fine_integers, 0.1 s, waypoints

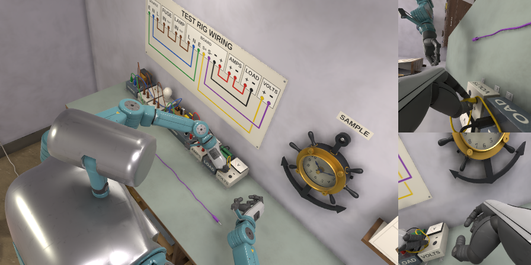R 558 -128 127, 36 79 -50, 91 -42 0, 13, tips 18 27 106, 18 66 108, 7 43 74. L 631 36 69, 54 -20 -82, 30 95 -4, 0, tips 13 -38 124, 16 -57 126, 7 -46 63. Base. Camera -79 -393 1136, 52 44 -73, 75 -65 13
55761,-12845,12699,-19634,-12601,-11368,1323,1786,2672,10646,1775,6649,10832,657,4341,7370,63110,3646,6877,3744,25110,-1725,0,1298,-3779,12367,1575,-5739,12621,687,-4556,6255,0,0,0

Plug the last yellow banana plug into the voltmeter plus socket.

55929,-12786,12642,-19505,-12567,-11380,1399,1749,2610,10679,1773,6656,10827,659,4343,7382,62997,3897,5734,3782,25294,-1511,0,1719,-6096,11452,2089,-3042,11396,686,-4558,6237,5,48,-2
